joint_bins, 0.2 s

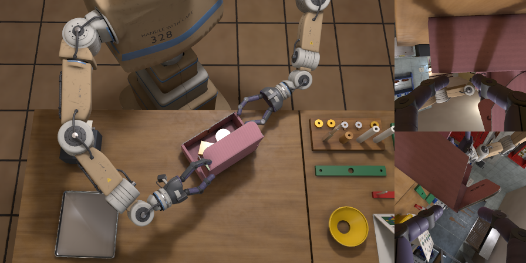R joints 85 39 -99 53 -10 73 37, 534 -179 1017, 2 98 -17, -52 16 84, 46, tips 0 -32 146, 0 31 147. L joints 70 38 -103 79 -1 45 -30, 428 53 885, -3 -98 -20, 100 -3 -1, 30, tips 0 24 146, 0 -23 146. Torso joints 455. Base. Camera 697 -339 2103, -25 18 -95, 57 82 0

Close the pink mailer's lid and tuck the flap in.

128 127 131 145 130 109 123 94 128 128 128 128 128 128 124 127 128 125 131 128 125 61 128 128 128 128 128 128 128 128 128 128
